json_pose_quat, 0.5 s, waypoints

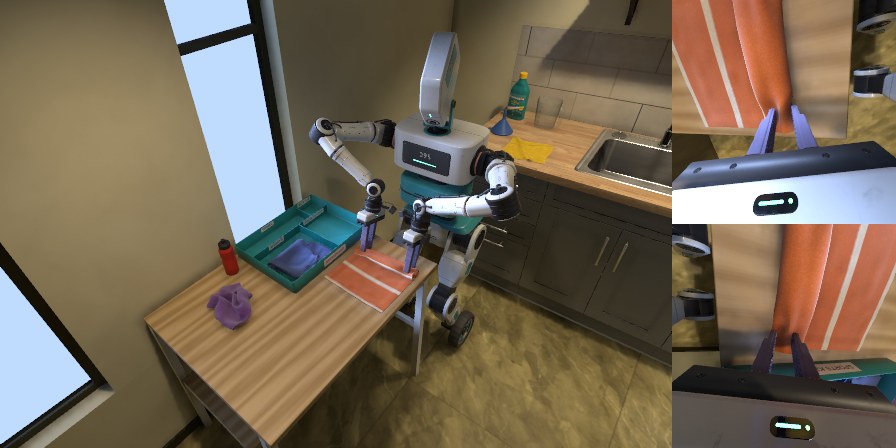R 383 -107 24, 28 1 -96, 96 -1 28, 28. L 380 99 24, 28 -1 -96, -96 0 -28, 28. Base. Camera 1356 675 1132, -56 -55 -62, -65 75 -7
{"right": {"position": [0.383, -0.107, 0.024], "rotation": [0.096, 0.703, 0.697, 0.103], "gripper": 0.028}, "left": {"position": [0.380, 0.099, 0.024], "rotation": [0.097, -0.698, 0.702, -0.103], "gripper": 0.028}, "base": [0.000, 0.000, 0.000]}

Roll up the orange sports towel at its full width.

{"right": {"position": [0.388, -0.108, 0.022], "rotation": [0.144, 0.695, 0.689, 0.146], "gripper": 0.010}, "left": {"position": [0.385, 0.100, 0.022], "rotation": [0.141, -0.693, 0.691, -0.147], "gripper": 0.010}}
